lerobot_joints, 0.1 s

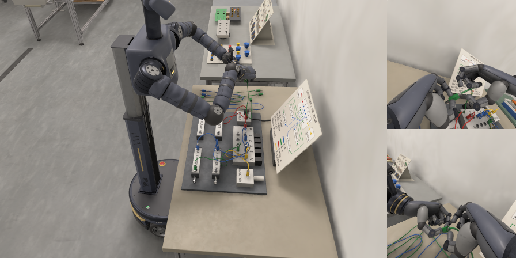R joints 60 6 -76 96 32 -55 63, 485 214 229, -3 44 -90, 82 52 23, 11, tips 17 29 106, 17 65 108, 6 44 74, -10 40 66, -21 39 59. L joints 11 71 -42 106 -3 18 138, 483 223 202, 8 -95 -30, -100 -8 -2, 2, tips 18 -34 106, 18 -57 108, 6 -45 64, -10 -42 57, -22 -41 51. Torso joints 780. Base. Camera 508 -1379 1250, -16 73 -66, 98 17 -4
{"right_j1.pos": 59.8, "right_j2.pos": 5.7, "right_j3.pos": -75.9, "right_j4.pos": 95.8, "right_j5.pos": 31.8, "right_j6.pos": -54.6, "right_j7.pos": 62.7, "right_grip.pos": 11, "right_thumb_x.pos": 17.1, "right_thumb_y.pos": 28.7, "right_thumb_z.pos": 106.5, "right_index_x.pos": 17.4, "right_index_y.pos": 65.2, "right_index_z.pos": 108.1, "right_middle_x.pos": 6.5, "right_middle_y.pos": 43.7, "right_middle_z.pos": 74.3, "right_ring_x.pos": -10.0, "right_ring_y.pos": 40.3, "right_ring_z.pos": 66.2, "right_little_x.pos": -21.0, "right_little_y.pos": 39.2, "right_little_z.pos": 59.3, "left_j1.pos": 11.4, "left_j2.pos": 71.3, "left_j3.pos": -41.9, "left_j4.pos": 106.4, "left_j5.pos": -2.9, "left_j6.pos": 17.7, "left_j7.pos": 138.1, "left_grip.pos": 2, "left_thumb_x.pos": 18.1, "left_thumb_y.pos": -33.7, "left_thumb_z.pos": 106.4, "left_index_x.pos": 18.4, "left_index_y.pos": -56.5, "left_index_z.pos": 108.4, "left_middle_x.pos": 6.3, "left_middle_y.pos": -45.3, "left_middle_z.pos": 63.6, "left_ring_x.pos": -10.5, "left_ring_y.pos": -42.5, "left_ring_z.pos": 56.6, "left_little_x.pos": -21.9, "left_little_y.pos": -41.2, "left_little_z.pos": 51.2, "t1.pos": 779.7, "forward.pos": 0.0, "left.pos": 0.0, "turn_left.pos": 0.0}

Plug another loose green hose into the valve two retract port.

{"right_j1.pos": 58.9, "right_j2.pos": 5.0, "right_j3.pos": -76.4, "right_j4.pos": 94.9, "right_j5.pos": 30.3, "right_j6.pos": -54.2, "right_j7.pos": 63.0, "right_grip.pos": 7, "right_thumb_x.pos": 17.1, "right_thumb_y.pos": 31.7, "right_thumb_z.pos": 106.5, "right_index_x.pos": 17.4, "right_index_y.pos": 62.2, "right_index_z.pos": 108.1, "right_middle_x.pos": 5.7, "right_middle_y.pos": 43.7, "right_middle_z.pos": 74.0, "right_ring_x.pos": -10.0, "right_ring_y.pos": 40.3, "right_ring_z.pos": 66.2, "right_little_x.pos": -20.7, "right_little_y.pos": 39.2, "right_little_z.pos": 59.3, "left_j1.pos": 11.5, "left_j2.pos": 71.3, "left_j3.pos": -41.9, "left_j4.pos": 106.5, "left_j5.pos": -2.9, "left_j6.pos": 17.6, "left_j7.pos": 138.2, "left_grip.pos": 0, "left_thumb_x.pos": 19.0, "left_thumb_y.pos": -42.7, "left_thumb_z.pos": 101.5, "left_index_x.pos": 20.4, "left_index_y.pos": -46.6, "left_index_z.pos": 102.5, "left_middle_x.pos": 6.2, "left_middle_y.pos": -45.3, "left_middle_z.pos": 63.5, "left_ring_x.pos": -10.6, "left_ring_y.pos": -42.7, "left_ring_z.pos": 56.5, "left_little_x.pos": -21.5, "left_little_y.pos": -41.2, "left_little_z.pos": 51.0, "t1.pos": 779.7, "forward.pos": 0.1, "left.pos": 0.0, "turn_left.pos": 0.0}
